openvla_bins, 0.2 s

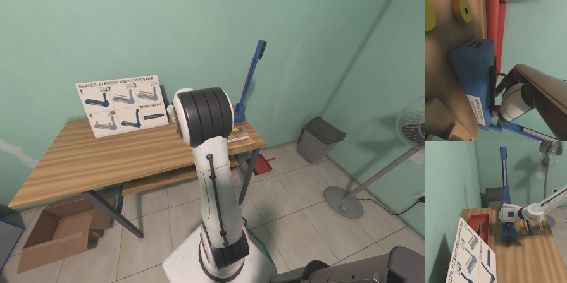R -3 -162 903, 80 19 57, -31 -68 66, 12, tips 19 43 176, 22 91 178, 9 62 106, -14 57 94, -30 56 84. Base. Camera 566, 0 -73 -68

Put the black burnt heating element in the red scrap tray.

128 128 128 128 128 128 29 129 127 129 128 128 128 128 128 128 128 128 128 128 128 128 128 128 128
